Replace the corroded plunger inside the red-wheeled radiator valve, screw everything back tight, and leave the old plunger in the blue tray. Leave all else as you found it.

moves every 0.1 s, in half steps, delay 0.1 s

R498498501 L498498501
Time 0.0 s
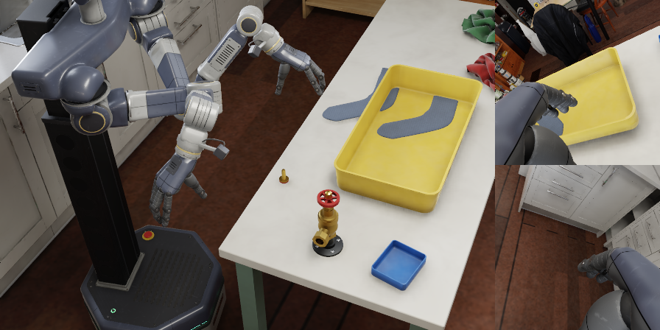C542 R441782530507600499422505438096t515488623i521606624m504606625r487607622l472604602e452767616 L517776630507599489403509521096t515512623i521394624m504394625r487393622l472396602e440787636

R498494501 L498494501
R498482501e500484500 L497482502e501484502
R497466502e500468500 L497466502e501466502
R497454502e500456500 L497452502e503454501
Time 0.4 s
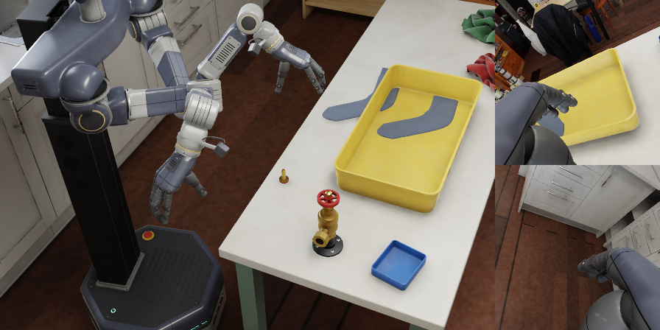C542 R441779529507600499422505438096t515488623i521606624m504606625r487607622l472604602e452765616 L517774630507599489403509521096t515512623i521394624m504394625r487393622l472396602e440785636

R498446504e501452497 L497446502e506448498
R499446503e502454496 L499448503e504450499
R498454501e501456497 L499454503e503456501
R498458501e500460500 L498458501e501460502
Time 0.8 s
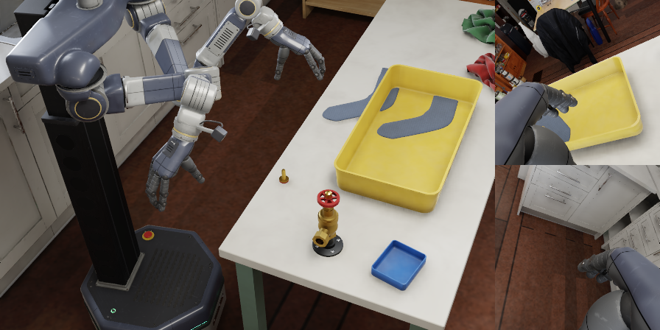C542 R441768530507600499422505438096t515488623i521606624m504606625r487607622l472604602e452755616 L517762630507599489403509521096t515512623i521394624m504394625r487393622l472396602e440774636

R497460502e500460500 L498460501e500460500
R497460502e500462500 L497462502e500460500
R497466502e498464501 L497466502e498466501
R498478501e497474502 L497478502e498476504
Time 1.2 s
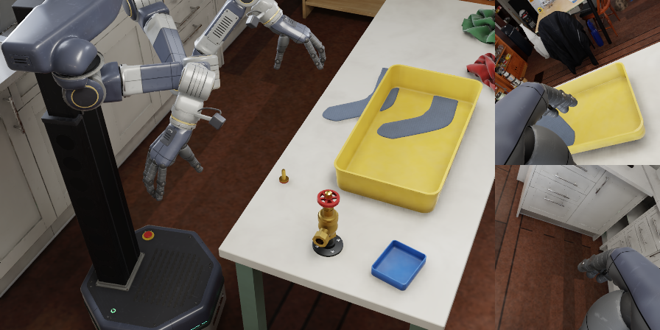C542 R441760530507600499422505438096t515488623i521606624m504606625r487607622l472604602e452746616 L517754630507599489403509521096t515512623i521394624m504394625r487393622l472396602e440765636

L498492501
hold
hold
hold
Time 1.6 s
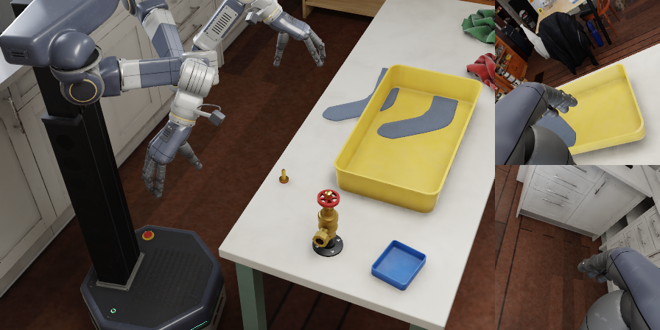C542 R441758530507600499422505438096t515488623i521606624m504606625r487607622l472604602e452743616 L517752630507599489403509521096t515512623i521394624m504394625r487393622l472396602e439763636

hold
Re500510493
Re500524486
Re499536477
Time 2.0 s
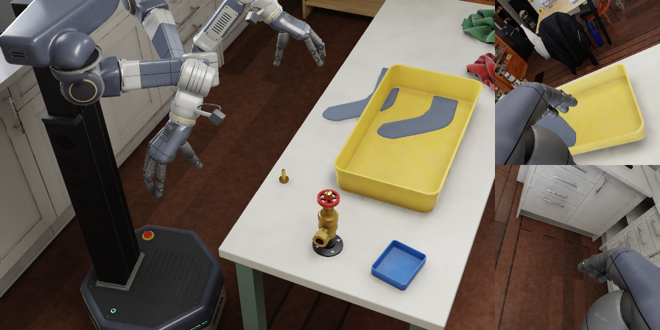C542 R441758530507600499422505438096t515488623i521606624m504606625r487607622l472604602e452743615 L517752630507599489403509521096t515512623i521394624m504394625r487393622l472396602e440762636

Re498532479
hold
hold
hold
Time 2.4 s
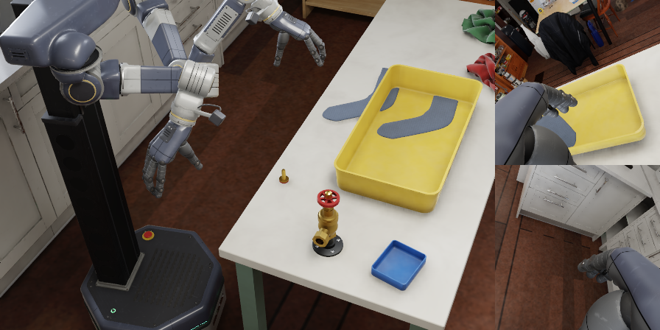C542 R441758529507600499422505438096t515488623i521606624m504606625r487607622l472604602e452749612 L517752630507599489403509521096t515512623i521394624m504394625r487393622l472396602e440762636

B501501498
B504503491
B509506480
B514509468
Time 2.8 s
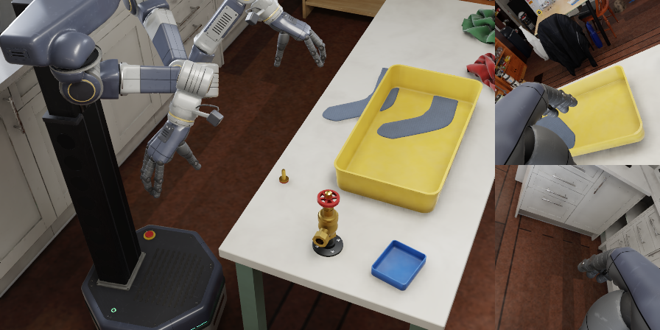C542 R440758529507600499421505439096t515488623i521606624m504606625r487607622l472604602e452749611 L517752628507599489403509523096t515512623i521394624m504394625r487393622l472396602e440763636

B520512457
B524515448
B528517439
B531519432
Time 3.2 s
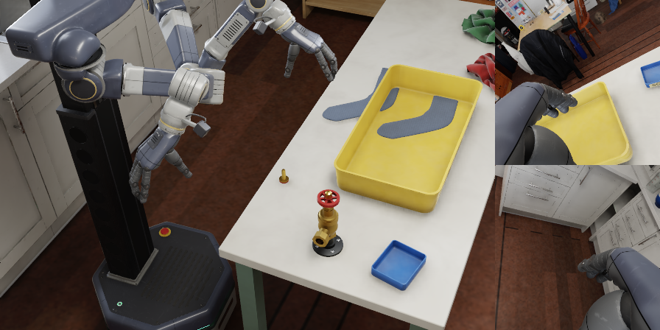C542 R433758524507600498413505451096t515488623i521606624m504606625r487607622l472604602e456749605 L523752611505599488407509536096t515512623i521394624m504394625r487393622l472396602e447762631

B534520427
B535521424
B536521423
B535520424
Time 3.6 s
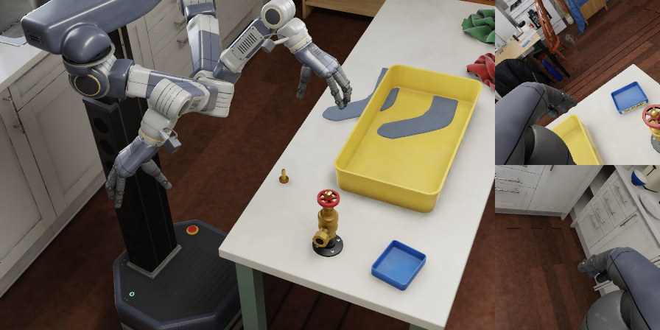C542 R420758518506600497404505471096t515488623i521606624m504606625r487607622l472604602e460749592 L528752583502599487418509556096t515512623i521394624m504394625r487393622l472396602e457762619

B534520426
B532519430
B530518436
R498498504 B526515444
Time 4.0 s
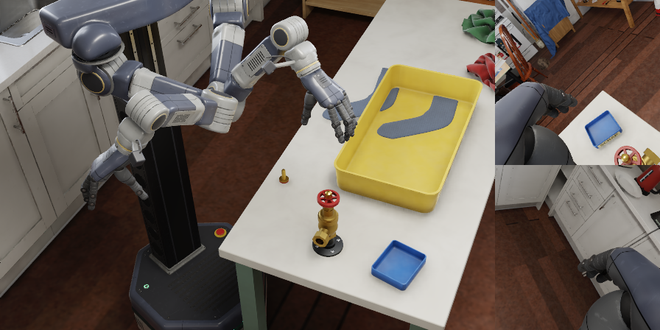C542 R407758515505600495400505493096t515488623i521606624m504606625r487607622l472604602e462749579 L526752555499599487432509573096t515512623i521394624m504394625r487393622l472396602e465762606

B521513454
B516510464
B511507475
B506504486
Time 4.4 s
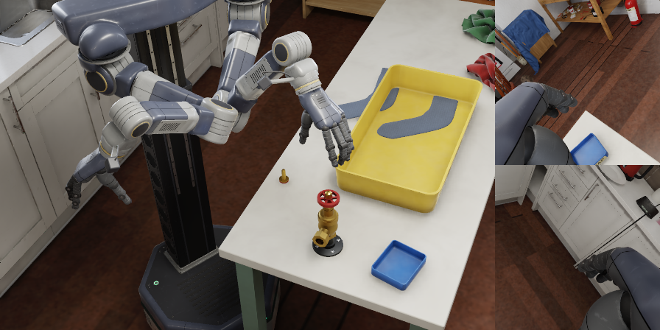C542 R398758515505600495400505506096t515488623i521606624m504606625r487607622l472604602e461749570 L522752538497599487442509581096t515512623i521394624m504394625r487393622l472396602e468762596

hold
hold
hold
hold
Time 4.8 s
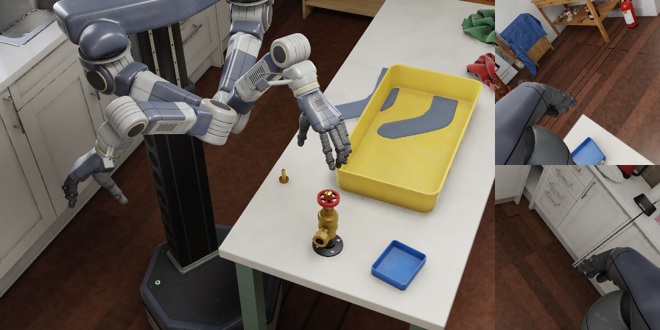C542 R397758515505600494400505508096t515488623i521606624m504606625r487607622l472604602e461749568 L521752537497599487443509582096t515512623i521394624m504394625r487393622l472396602e469763594

hold
hold
Ri499500500m500493500r500499500
Ri497500500m500467494r500480501l501492504
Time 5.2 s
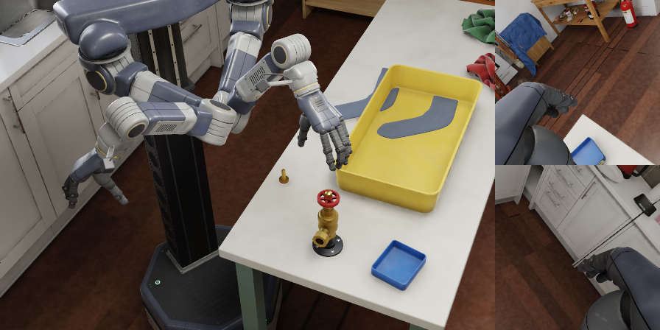C542 R397758515505600495400505508096t515488623i521606624m504606625r487607622l472604602e461749568 L521752537497599487443509582096t515512623i521394624m504394625r487393622l472396602e469762594

Ri495500500m501444473r501448487l503463506
Ri495500500m502449457r502437457l507439486
Rm501471460r502457447l506446461
Rm501491478r502485460l505472455
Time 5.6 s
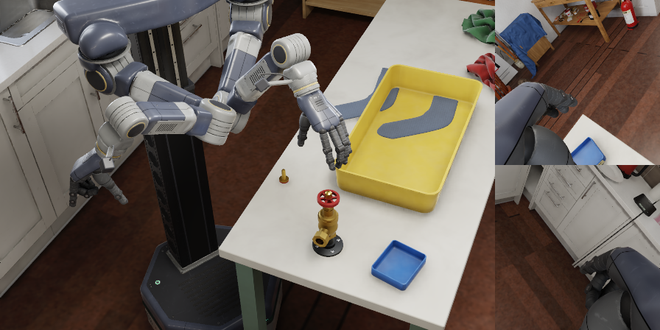C542 R397758515505600495400505508073t515488623i516605624m505547592r489545595l476552601e461749568 L521752537497599487443509582096t515512623i521394624m504394625r487393622l472396602e469762594

Rr501499486l501496473
Rm500500494r500500498l500500491
Rr500500498
Rl500500498
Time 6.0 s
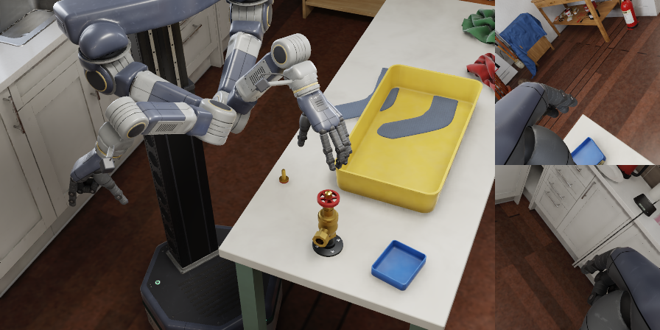C542 R397758515505600495400505508072t515488623i515605624m506544576r490540569l479539564e461749568 L521752537497599487443509582096t515512623i521394624m504394625r487393622l472396602e469762594

hold
Rr500500498l500500498
Rl500500498
hold
R499498503
R496496501494502499500
R488492496487504499500e492510491
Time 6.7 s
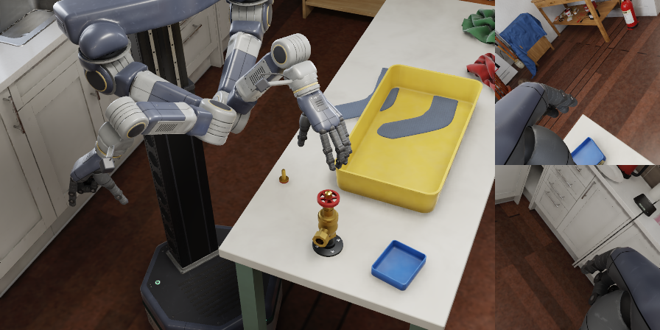C542 R397758515505600495400505508072t515488623i515605624m506544574r490540566l478539560e461749568 L521752537497599487443509582096t515512623i521394624m504394625r487393622l472396602e469762594

R479488494481506501500e487516487
R476484492476508499500e486518486
R471476488468510499500e484518484
R465470487461510499500e477524479
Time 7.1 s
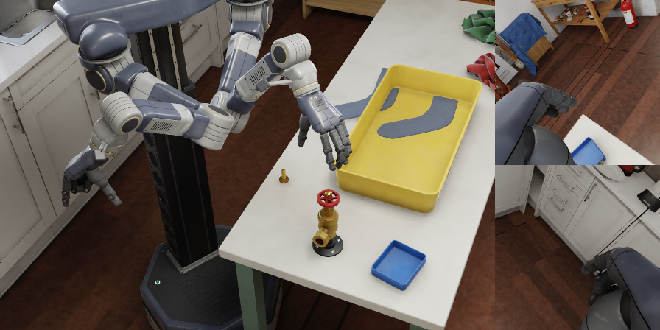C542 R393756513505598481401507511072t515488623i515605624m506544574r490540566l478539560e459751566 L521752537497599487443509582096t515512623i521394624m504394625r487393622l472396602e469763594

R460462486454510499500e470532477
R460452486448510501500e465536476
R459440489443508502500e462538475
R463426491438506505500e456540474
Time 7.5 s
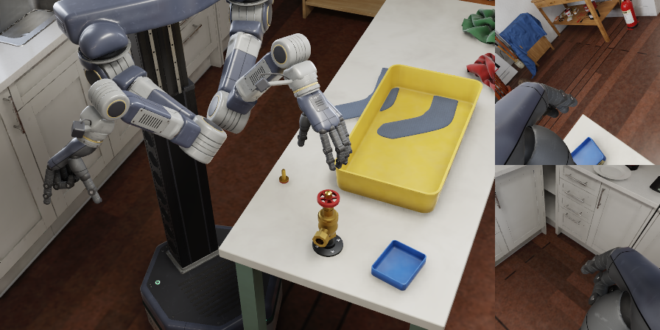C542 R385747508502586450402511516072t515488623i515605624m506544574r490540566l478539560e453758561 L521752537497599487443509582096t515512623i521394624m504394625r487393622l472396602e469762594

R472414494437498510500e452542474
R493414497451488520500e450542478
R516422494472478533500e447538482
R533434492487472545500e444536484
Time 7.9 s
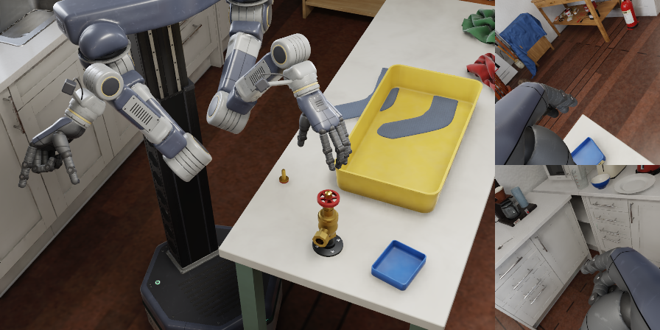C542 R379729505498558419401509509072t515488623i515605624m506544574r490540566l478539560e443766555 L521752537497599487443509582096t515512623i521394624m504394625r487393622l472396602e469763594

R548444492495468551500e445536486
R558452490500466555500e442534485
R569462485506460563500e434532484
R580478480513450573500e422530484
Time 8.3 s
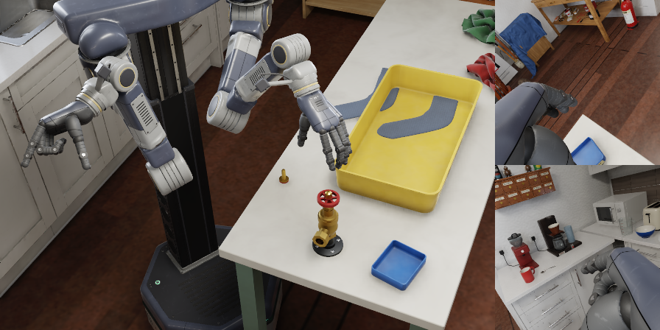C542 R389716502497553415405472486072t515488623i515605624m506544574r490540566l478539560e431773552 L521752537497599487443509582096t515512623i521394624m504394625r487393622l472396602e469762594

R589496479515442581500e415528487
R594518483520440588500e413528493
R595542492524440590500e413526500
R594566500526440590500e413524507
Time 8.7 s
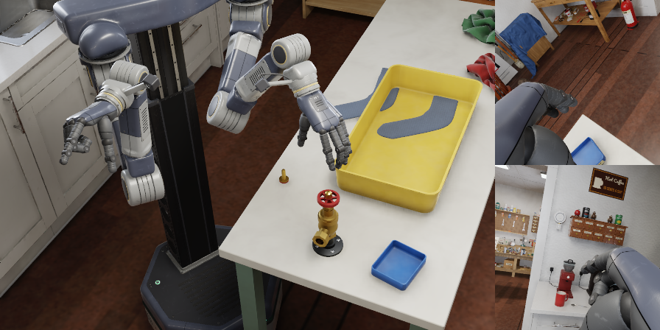C542 R408715497495561421450430449072t515488623i515605624m506544574r490540566l478539560e413779549 L521752537497599487443509582096t515512623i521394624m504394625r487393622l472396602e469763594

R588578506525440589500e416518508
R578566508519442576500e421504500
R565544505510446558500e423488493
R554534502507450546500e422478492
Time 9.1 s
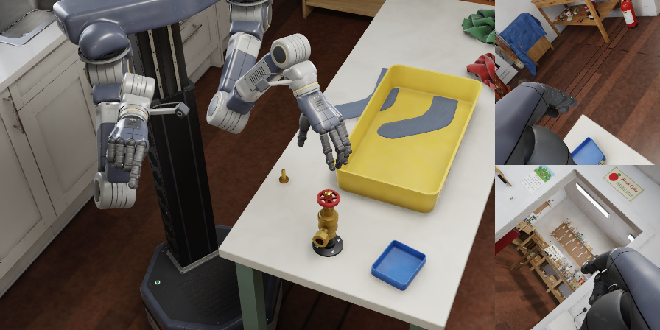C542 R426731497485569429525433430072t515488623i515605624m506544574r490540566l478539560e395782550 L521752537497599487443509582096t515512623i521394624m504394625r487393622l472396602e469763594

R547540505508452541500e422474494
R537550509513456537500e424472498
R526558514516458535500e426472501
R518562519518462531500e428474507
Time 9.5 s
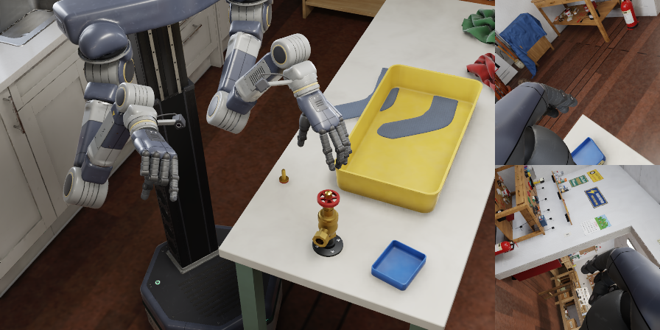C542 R437741498487569429567453442072t515488623i515605624m506544574r490540566l478539560e378777548 L521752537497599487443509582096t515512623i521394624m504394625r487393622l472396602e469762594

R508566523521466524500e432474514
R499568527523468521500e436476519
R491568530525472519500e440476521
R488564532525476517500e447476521
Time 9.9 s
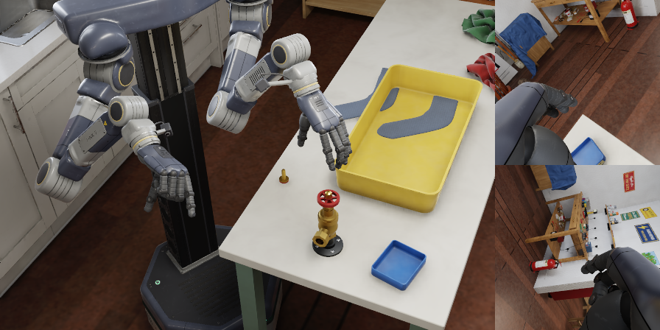C542 R439756502490577437588477458072t515488623i515605624m506544574r490540566l478539560e363772551 L521752537497599487443509582096t515512623i521394624m504394625r487393622l472396602e469763594

R486558533525480512500e451476520
R484552534524482508500e457482522
R483544533522486504500e462484523
R484536530519490504500e468484521
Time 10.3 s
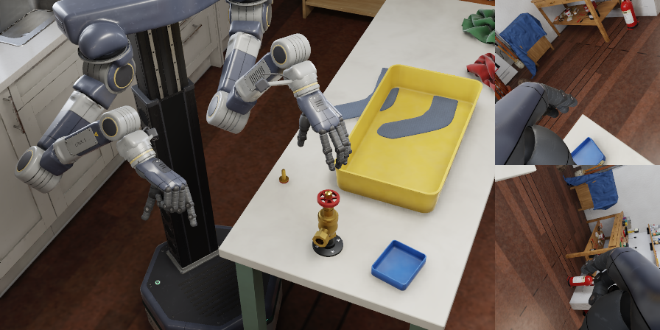C542 R436770510491587451595493470072t515488623i515605624m506544574r490540566l478539560e352767556 L521752537497599487443509582096t515512623i521394624m504394625r487393622l472396602e469763594

R486530526518492502500e475486517
R489526524516492502500e478490514
R490520521511494502500e483492511
R493512514507496500500e489494509
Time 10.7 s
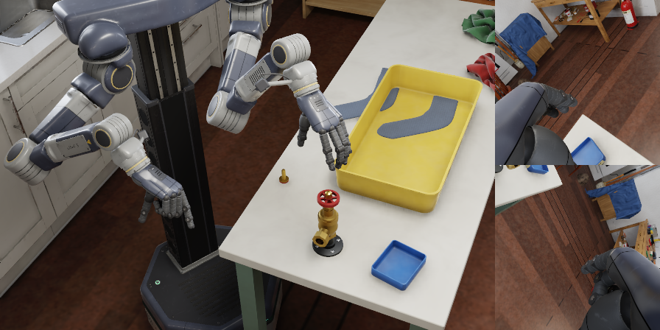C542 R433778515492592463597499476072t515488623i515605624m506544574r490540566l478539560e346764561 L521752537497599487443509582096t515512623i521394624m504394625r487393622l472396602e469763594

R497506509504498499500e494498506
R499500506503500501500
hold
hold
